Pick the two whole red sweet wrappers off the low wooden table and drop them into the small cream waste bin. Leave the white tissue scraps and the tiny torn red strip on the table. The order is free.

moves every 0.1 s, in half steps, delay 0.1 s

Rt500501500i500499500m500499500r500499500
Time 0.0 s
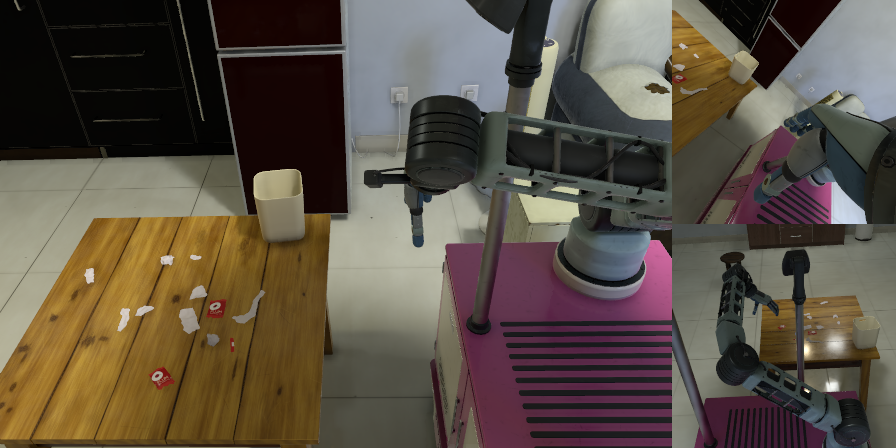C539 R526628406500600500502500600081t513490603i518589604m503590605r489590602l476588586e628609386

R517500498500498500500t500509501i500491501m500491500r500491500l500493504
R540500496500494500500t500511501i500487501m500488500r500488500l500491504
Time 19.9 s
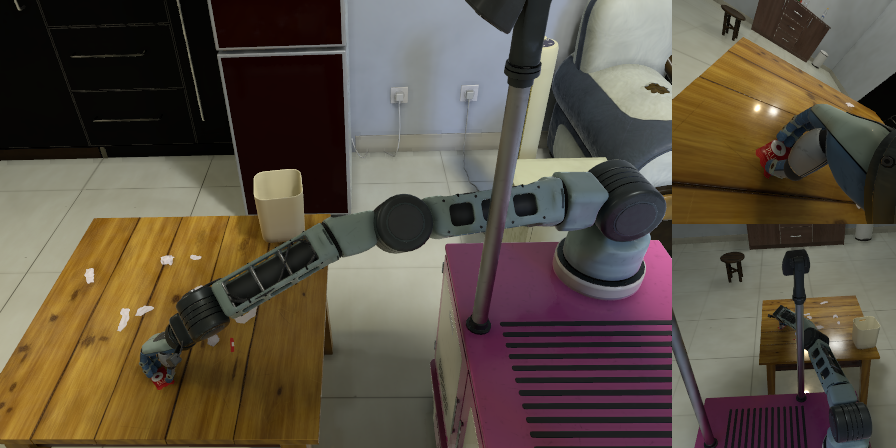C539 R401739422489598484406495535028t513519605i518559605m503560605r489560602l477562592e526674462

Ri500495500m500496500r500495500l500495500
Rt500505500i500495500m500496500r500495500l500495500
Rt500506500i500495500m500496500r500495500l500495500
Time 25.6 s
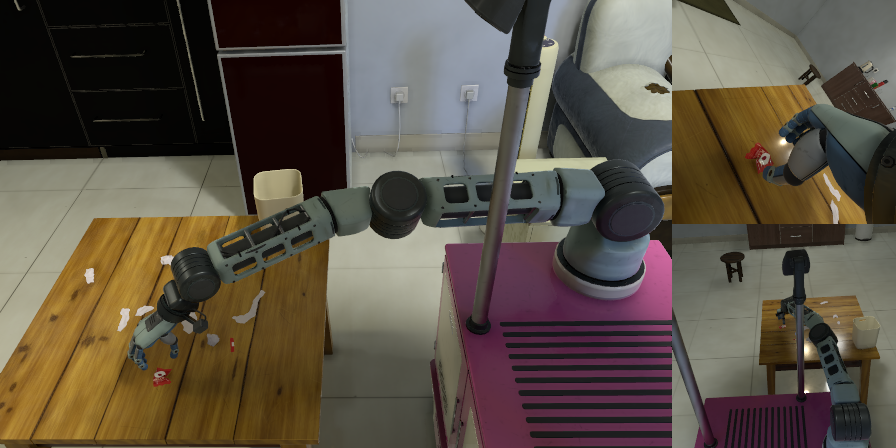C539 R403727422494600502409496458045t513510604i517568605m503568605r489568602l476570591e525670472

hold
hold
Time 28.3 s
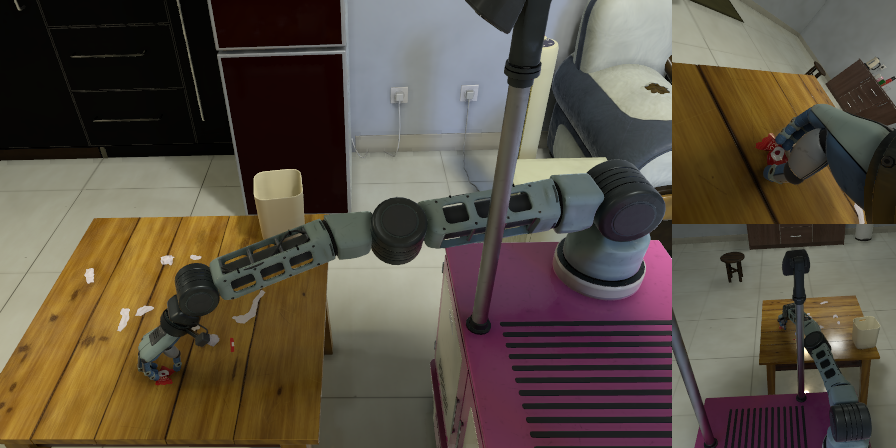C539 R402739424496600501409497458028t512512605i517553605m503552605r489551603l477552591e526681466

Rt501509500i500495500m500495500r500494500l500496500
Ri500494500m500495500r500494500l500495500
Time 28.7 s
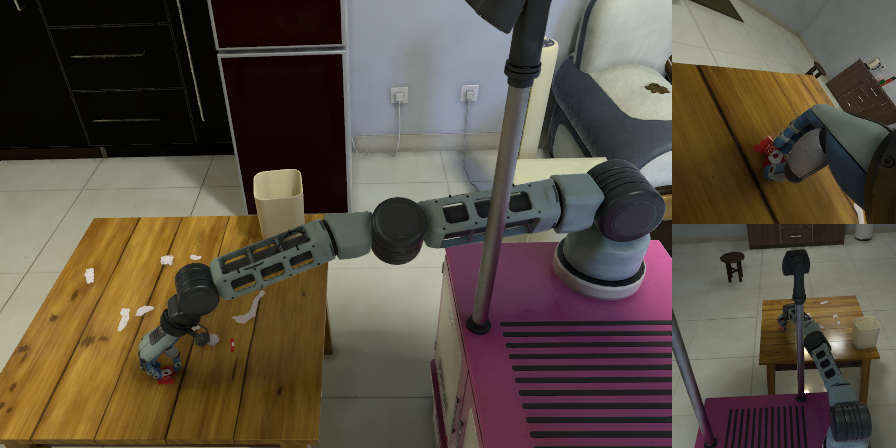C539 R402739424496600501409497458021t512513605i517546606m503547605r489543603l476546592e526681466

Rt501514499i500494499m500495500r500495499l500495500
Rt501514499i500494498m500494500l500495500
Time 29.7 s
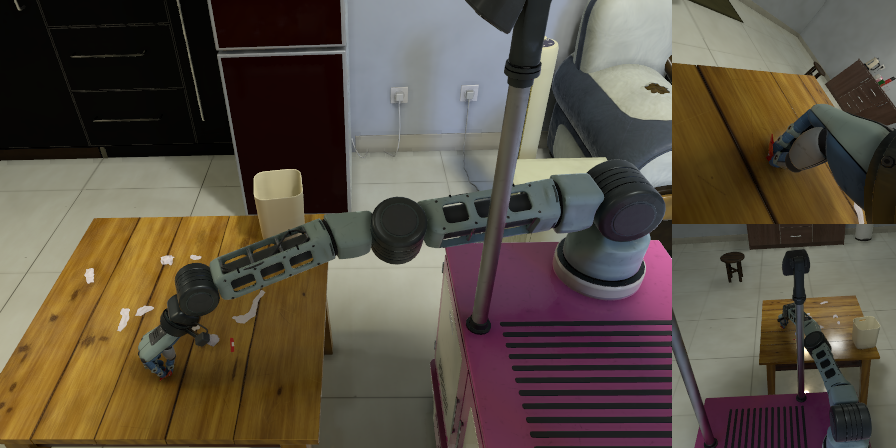C539 R402739424496600501409497458000t512529606i518540604m503538606r489538602l477540592e526681466

Rt500510499
Rt500511499i500502501
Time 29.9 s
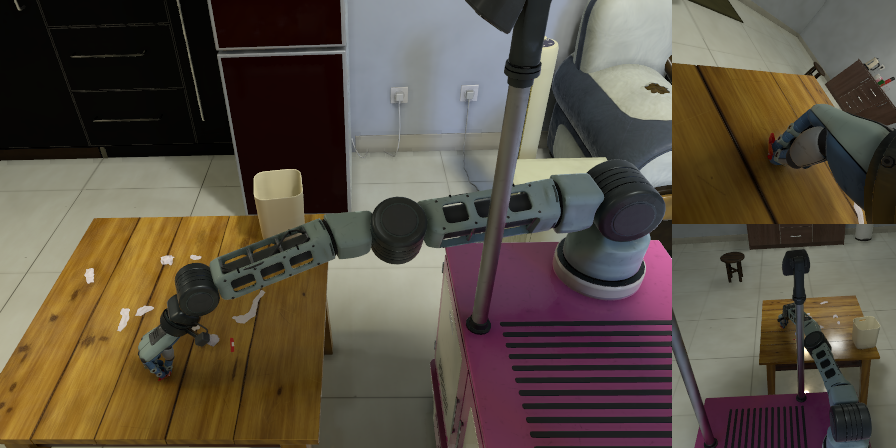C539 R401739424496600501409497458000t512531606i517541605m503539606r489538602l477540592e526681466

Rt501510497i500499500m501498499
Rt501515495i500494498m501496498
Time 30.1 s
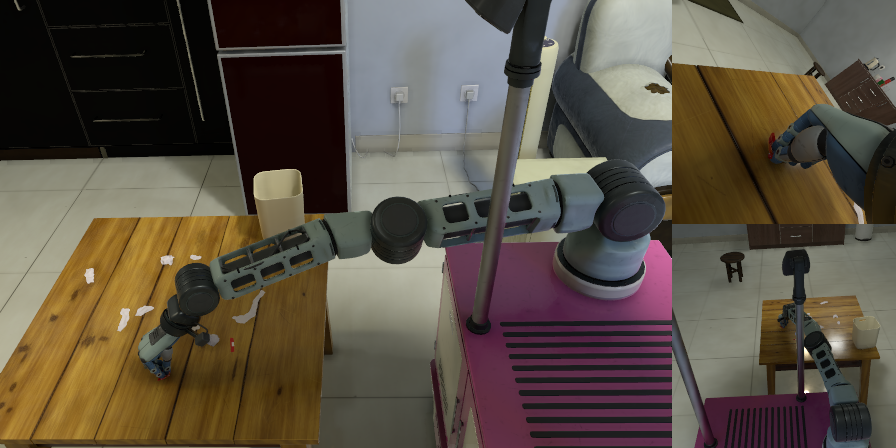C539 R401739424496600501409496458000t512533606i517542605m503539606r489538602l477540592e526681466

Rt502519493i499492497m501495497
hold
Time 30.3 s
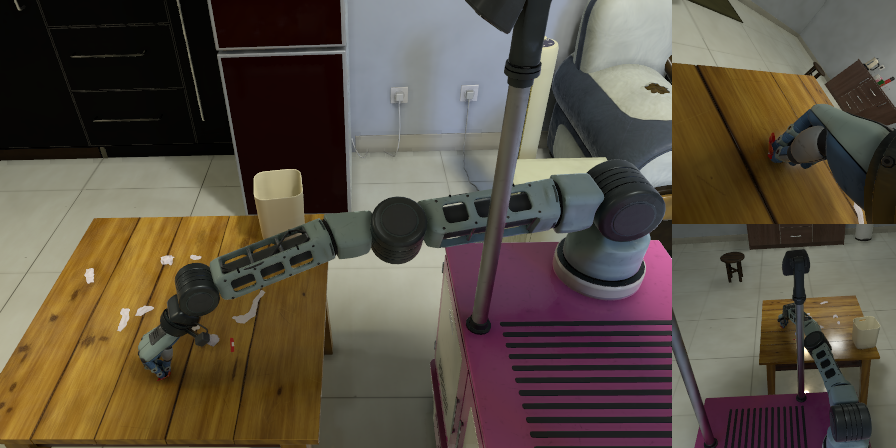C539 R401739424496600501409497458000t512533606i518541605m504539606r489538602l477540592e526681466

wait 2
R502492499
R502476499t502518494
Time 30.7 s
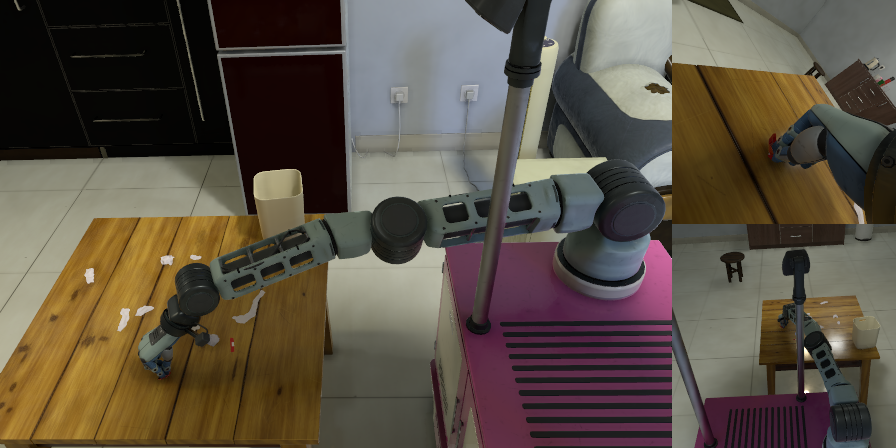C539 R402739424496600501409497458000t512534606i517541605m504539606r489538602l477540592e526681467

R503454503
R505440505
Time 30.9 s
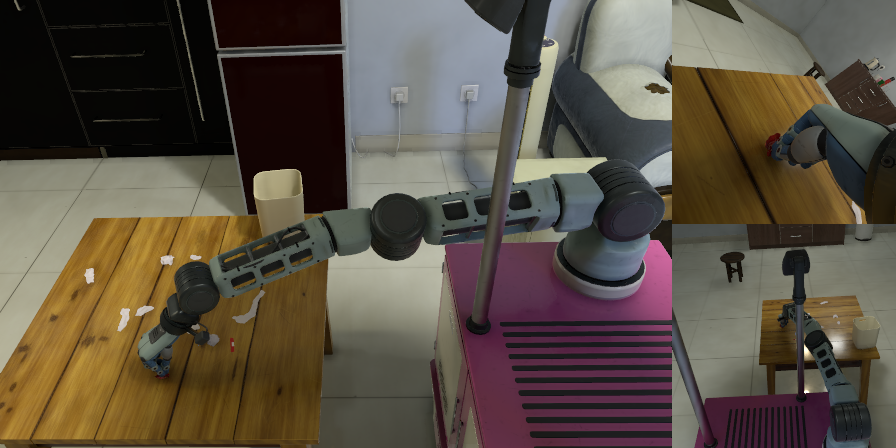C539 R402736424496600501409497458000t513536605i517541605m504540606r489538602l477540592e525677469

R506430508e498458531
R508436502
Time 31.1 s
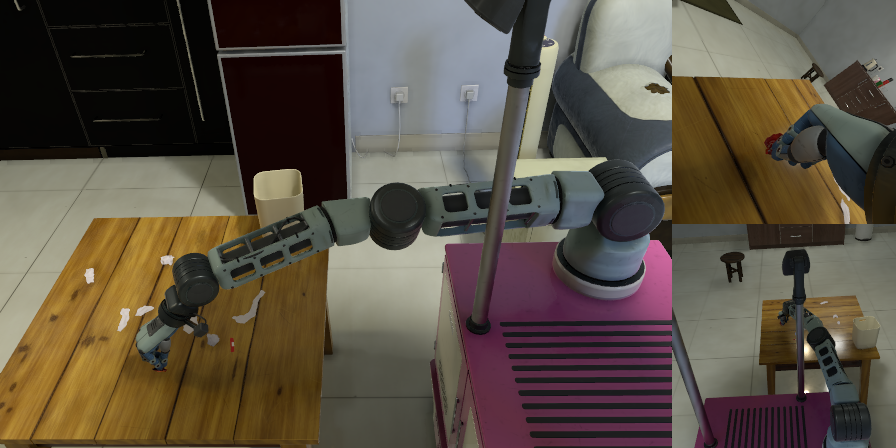C539 R402729425496600501409496458000t512536605i517542605m504540606r489538602l477540592e525672472

R503460505
R502484499
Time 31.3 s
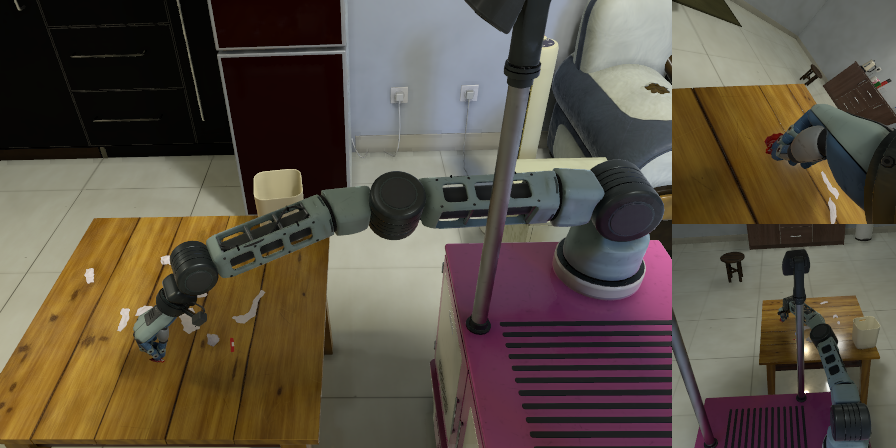C539 R402723425495600501409496458000t512536605i517542605m504540606r489538602l477540592e525669474

R502498499
hold
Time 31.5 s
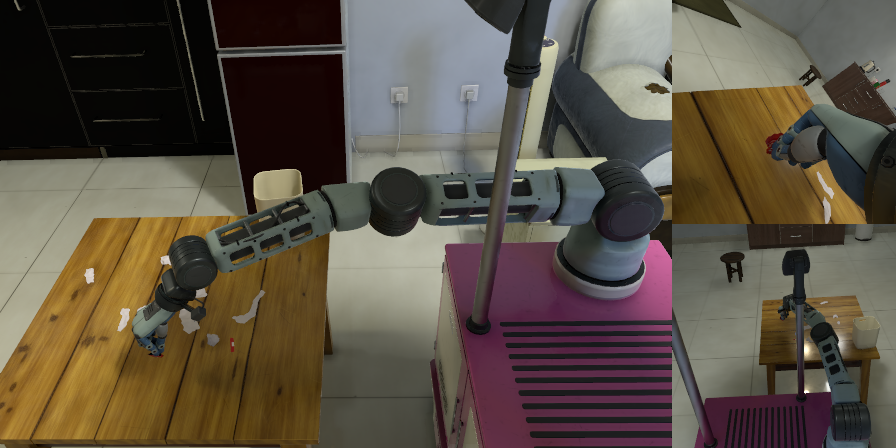C539 R403722425496600501409496458000t512536605i517542605m504540606r489538602l477540592e525669474

R503496503
R511486520
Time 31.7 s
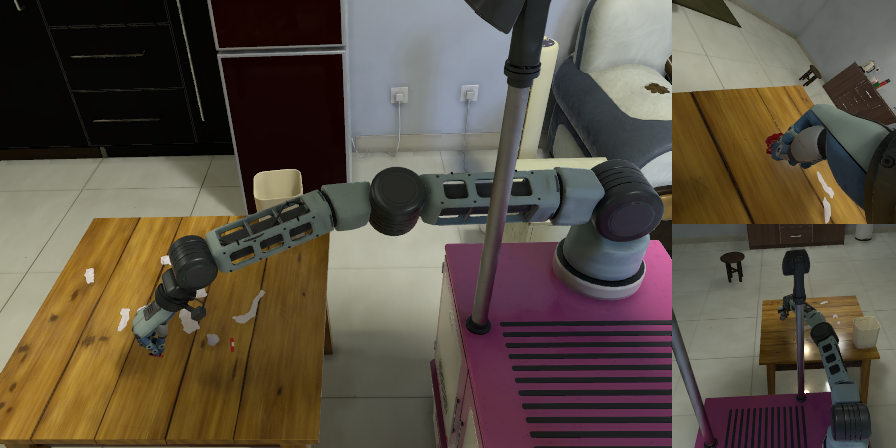C539 R403722425496600501409496458000t512536605i517542605m504540606r489538602l477540592e525669475

R520476542500502500500
R530464566
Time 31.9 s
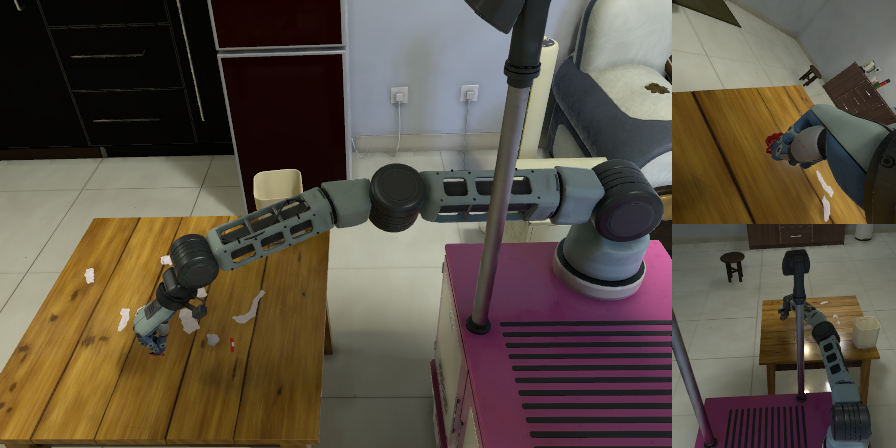C539 R404721429496600501409496458000t512536605i517542605m504540606r489538602l477540592e526663483

R538456578501502498500
R541450587
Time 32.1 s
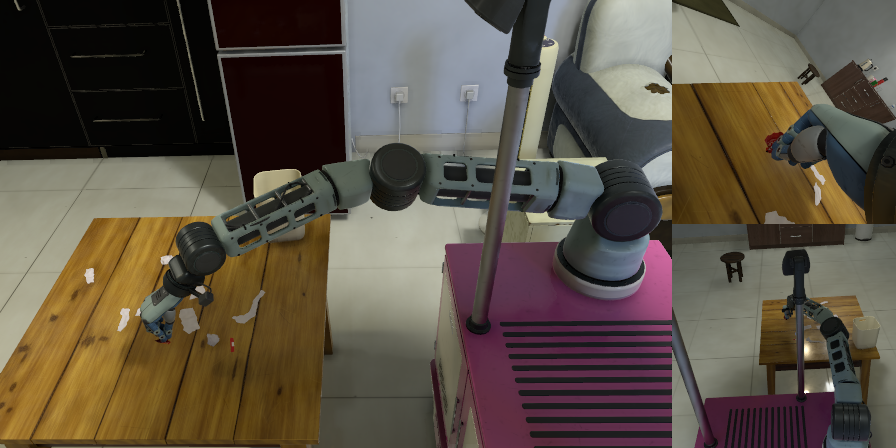C539 R407717436496600501409496459000t512536605i517542605m504540606r489538602l477540592e528655495

R542452585499502498500e532442599
R541452587e535450594
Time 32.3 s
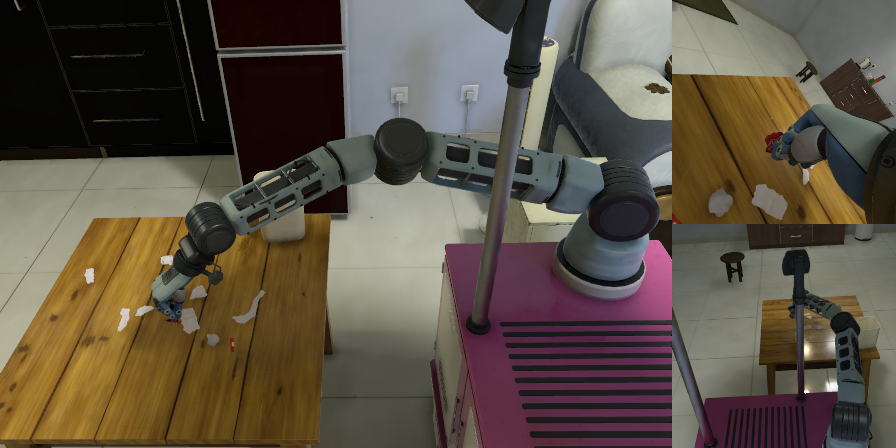C539 R412711446496600501409497460000t512536605i517542605m504540606r489538602l477540592e531648506

R541454587501502498500e537452586
R541454589e541454581
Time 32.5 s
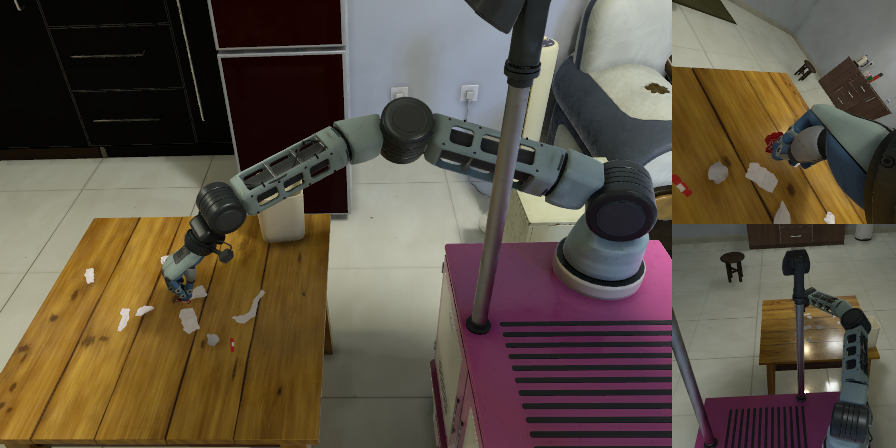C539 R416707455497600501408497460000t512536605i517542605m504540606r489538602l477540592e535643515

R543454590498502499500e544458578
R541458587498502499500e545462572
